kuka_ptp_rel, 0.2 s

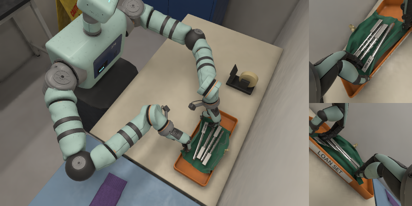R joints 79 58 -68 119 51 -95 114, 591 -129 47, 34 -1 -94, 94 -1 34, 0, tips 10 40 104, 16 39 104, 1 42 107. L joints 90 30 -58 75 95 -106 86, 610 20 37, -31 4 -95, -94 11 31, 30, tips 13 -18 105, 18 -61 105, 4 -61 105. Torso joints 151. Base. Camera 654 -457 883, -28 44 -85, 85 52 -1

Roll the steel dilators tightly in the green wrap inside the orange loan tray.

L: PTP_REL {A1 -0.35, A2 1.29, A3 -0.40, A4 3.50, A5 0.90, A6 -1.00, A7 2.62}
L: GRIP(30.2)
L: SET_index({index_x 0.0, index_y 1.0, index_z 0.0})
